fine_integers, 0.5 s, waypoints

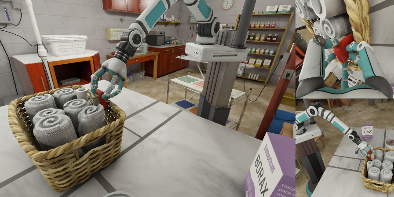R 676 522 226, 47 42 -78, -81 56 -18, 47, tips 0 -38 146, 18 -6 144, 12 15 144, -21 30 146, -34 -11 145. Camera 537 1071 467, -7 -90 -43, -100 7 2
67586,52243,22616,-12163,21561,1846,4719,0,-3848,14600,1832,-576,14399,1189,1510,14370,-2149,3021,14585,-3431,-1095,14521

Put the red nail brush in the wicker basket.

67635,52249,21545,-12154,21552,1850,3239,-100,-2642,14120,1649,-763,14376,947,1632,14345,-1620,1294,13808,-2069,-542,14030
